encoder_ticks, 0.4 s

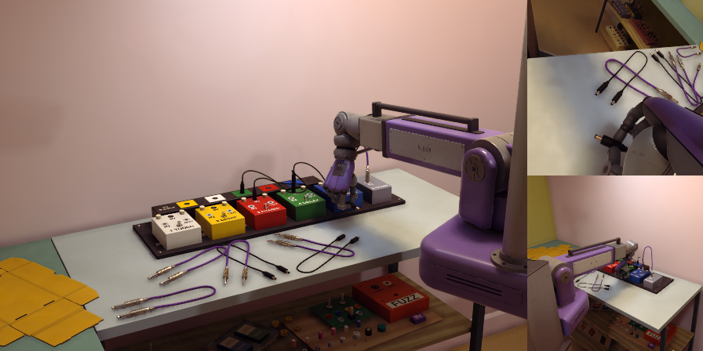R joints 22 84 90 16 -97 -117, 540 -166 50, -4 -30 -95, -12 95 -29, 0, tips 18 37 104, 19 58 104, 7 33 70, -8 29 64, -17 31 56. Torso joints 649. Base. Camera -447 1348 797, 61 -71 -34, -76 -64 -2
2296,3007,90,2227,939,719,0,18,37,104,19,58,104,7,33,70,-8,29,64,-17,31,56,649,0,0,2048

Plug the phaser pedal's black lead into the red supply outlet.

2253,3043,41,2196,1064,816,1,19,44,100,20,50,99,7,33,69,-8,29,63,-17,31,57,649,0,0,2048
